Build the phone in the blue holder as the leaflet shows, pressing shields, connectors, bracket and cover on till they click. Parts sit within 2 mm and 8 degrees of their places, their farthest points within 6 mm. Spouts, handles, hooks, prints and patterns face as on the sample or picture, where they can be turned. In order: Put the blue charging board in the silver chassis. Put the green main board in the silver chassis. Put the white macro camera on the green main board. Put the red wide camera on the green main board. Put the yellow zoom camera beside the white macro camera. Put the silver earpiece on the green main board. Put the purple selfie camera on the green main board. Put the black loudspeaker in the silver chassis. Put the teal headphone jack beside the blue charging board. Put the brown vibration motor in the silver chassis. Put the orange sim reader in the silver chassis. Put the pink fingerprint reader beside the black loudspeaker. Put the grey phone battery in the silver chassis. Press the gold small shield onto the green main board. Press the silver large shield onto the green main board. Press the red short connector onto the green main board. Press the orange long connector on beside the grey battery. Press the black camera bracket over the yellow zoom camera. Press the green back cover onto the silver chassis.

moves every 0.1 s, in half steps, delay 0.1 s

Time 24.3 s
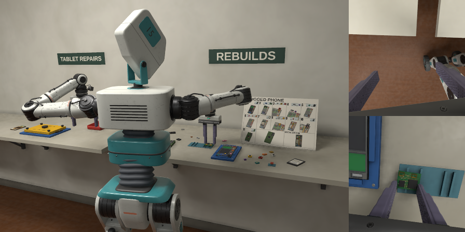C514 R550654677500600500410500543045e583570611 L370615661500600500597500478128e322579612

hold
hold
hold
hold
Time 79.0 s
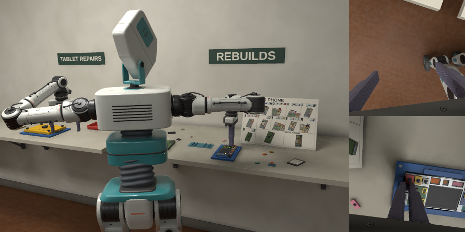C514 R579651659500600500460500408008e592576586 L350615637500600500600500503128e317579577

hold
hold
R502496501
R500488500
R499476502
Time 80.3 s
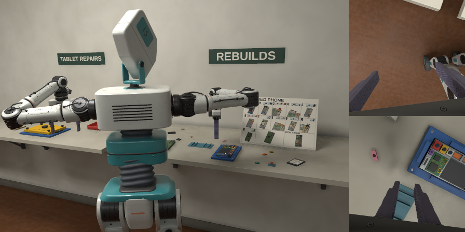C514 R556643675500600500496500400040e590572605 L350615637500600500600500503128e317579577

R387500575500454500500
R384500576502454501500
R384502576501454503500
R387508575501454503500
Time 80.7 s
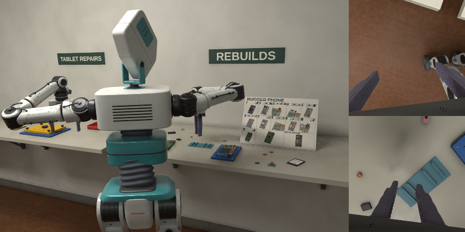C514 R531644692500600499531499405041e578569630 L350615637500600500600500503128e317579577

R390518572502456501500
R403528563502458501500e414506572
R421530551502462501500
R453522534502476501500
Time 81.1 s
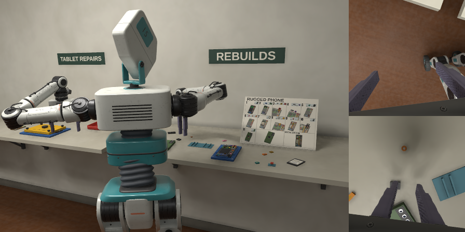C514 R508648706500600499560499420041e559570650 L350615637500600500600500503128e317579577

R477512518502488501500
R495506507
R499502502502498501500
hold
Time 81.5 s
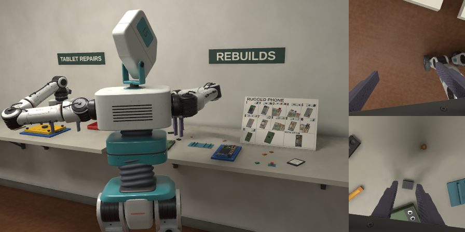C514 R503651710500600499567500426041e552571654 L350615637500600500600500503128e317579577

hold
R503512499500502500500
R502524496500504500500
R502526496500504500500
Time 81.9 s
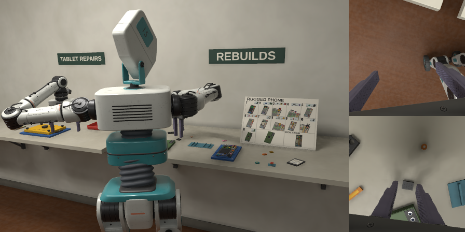C514 R503652709500600500567500426041e552572654 L350615637500600500600500503128e317579577

R499518497500504500500
R499512497
R501508498
hold
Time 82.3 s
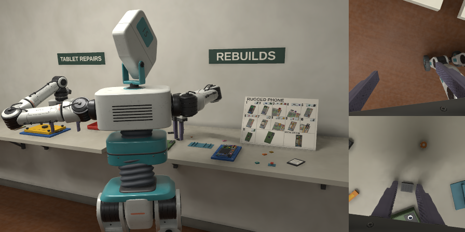C514 R503656709500600500565500424041e552574654 L350615637500600500600500503128e317579577

hold
R500500500502500501481
hold
R500498500500500500500
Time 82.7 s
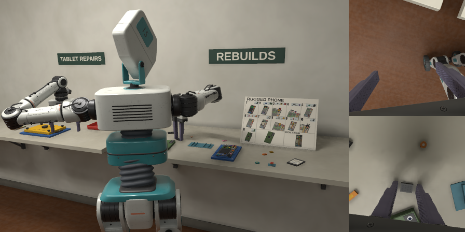C514 R503656709500600500565500424041e553574654 L350615637500600500600500503128e317579577

hold
R499500502
hold
hold
hold
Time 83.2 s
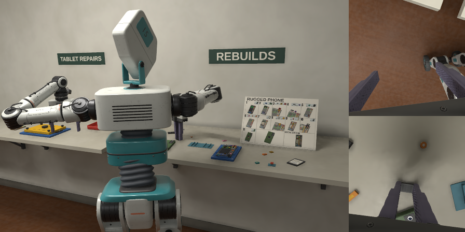C514 R503656709500600500565500424026e553574654 L350615637500600500600500503128e317579577

R500494500
R500486500
R501470498
R502458494500494500500
R514454482500474500500
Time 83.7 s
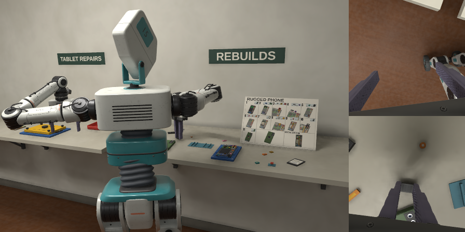C514 R503653709500600500565500424026e553572654 L350615637500600500600500503128e317579577

R530458467498452499500
R551470442498426499500
R570484419500404500500
R581494404500394500500
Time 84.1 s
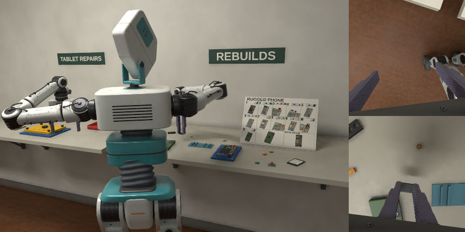C514 R510644701500600500588500452026e562569648 L350615637500600500600500503128e317579577

R586498398498392499500
R588500397498392499500e577502392
R588502397498392499500
R587502396496390498500
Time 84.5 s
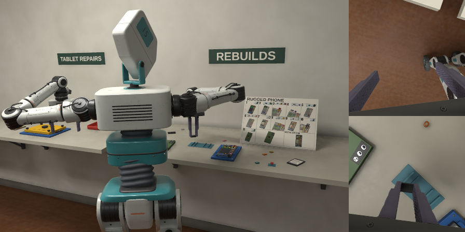C514 R528643680500600501595500531026e581569626 L350615637500600500600500503128e317580577

R585502399496392498500
R575502413498400499500
R560502428498412499500
R540500454499438497500
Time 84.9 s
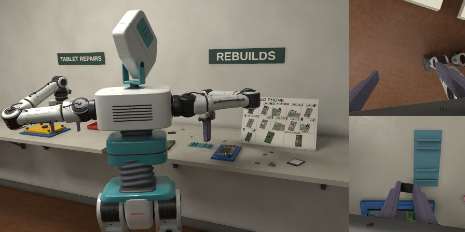C514 R546643659499600501544499590026e591574598 L350615637500600500600500503128e317580577

R520500478499466497500
R508502492498486499500
hold
hold
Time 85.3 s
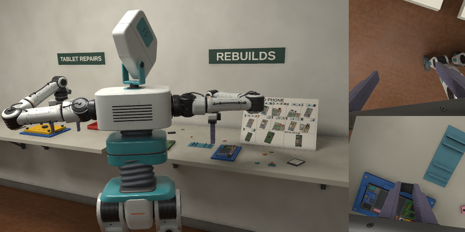C514 R551643652500600501515499599026e592575589 L350615637500600500600500503128e317580577

hold
B500500495
B500500482
B500500464
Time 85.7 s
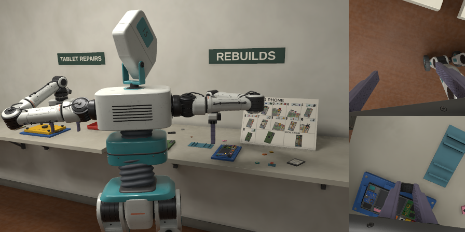C514 R552644651500600500515500599026e592575588 L351615637500600500600500502128e317580578

L502500501 B500500449
R501500498 B500500442
R501500498 L502500501 B500500442
B500500448
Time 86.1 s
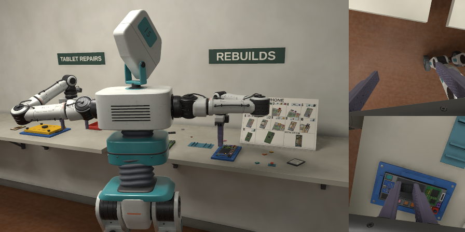C514 R562644637500600500528500596026e593575569 L361615651500600500599500488128e319579597

B500500461
B500500480
R499500502 L498500499
L496500498
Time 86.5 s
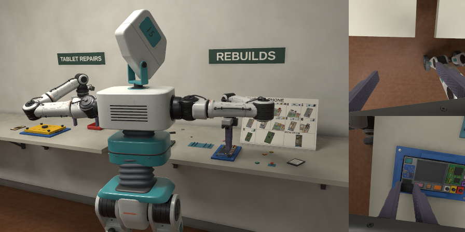C514 R569644624500600500540500592026e592575552 L371615662500600500597500477128e323579614

R499500502
hold
hold
hold
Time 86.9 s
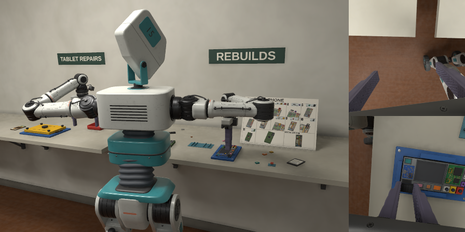C514 R569644624500600500540500592026e592575553 L371615661500600500597500477128e323580613

R500504500
R501508498
R499516497
R498522495
R499520497
